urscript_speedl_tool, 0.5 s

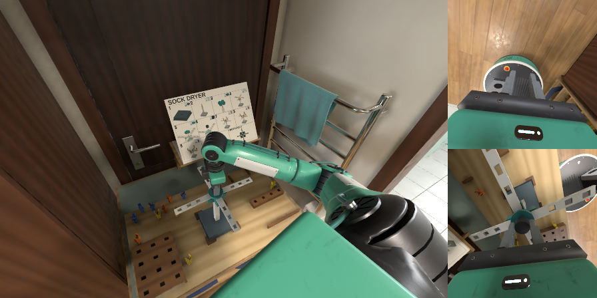R -32 599 452, -2 100 1, 25 1 -97, 31. L -290 954 -367, 0 100 0, -63 0 77, 30. Base. Head -38 42. Camera 1658, 0 66 75, 100 0 0

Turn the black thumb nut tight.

speedl(in_tool([0.000, -0.001, 0.000, 0.00, 0.01, 0.00]), a=5) # right
rq_move(158) # right
speedl(in_tool([0.000, 0.000, 0.000, 0.00, 0.00, 0.00]), a=5) # left
rq_move(186) # left
set_base([0.000, 0.000, 0.000])
set_head([0.00, 0.00])
